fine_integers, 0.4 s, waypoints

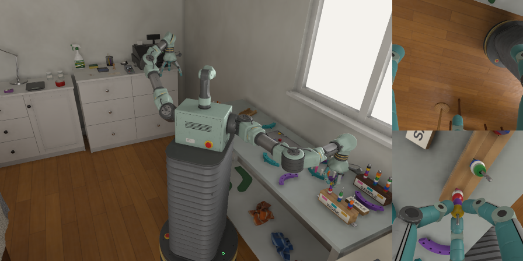R -31 -701 130, 0 0 -100, -70 72 0, 15, tips 0 -15 147, 13 8 146, -14 7 147. L 498 414 398, 0 0 -100, 0 -100 0, 142, tips 0 82 147, 71 -41 147, -71 -41 147. Base. Camera -1323 -427 1044, 82 29 -49, 34 -94 2
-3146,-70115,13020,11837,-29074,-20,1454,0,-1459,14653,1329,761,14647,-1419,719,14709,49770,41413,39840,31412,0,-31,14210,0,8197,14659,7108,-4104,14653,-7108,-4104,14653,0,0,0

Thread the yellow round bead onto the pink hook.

-3152,-70094,13010,11837,-29072,-20,1979,0,-1767,14661,1628,926,14662,-1698,860,14717,49771,41421,39837,31415,-1,-30,14210,0,8201,14657,7109,-4105,14653,-7109,-4104,14653,-14,-3,1
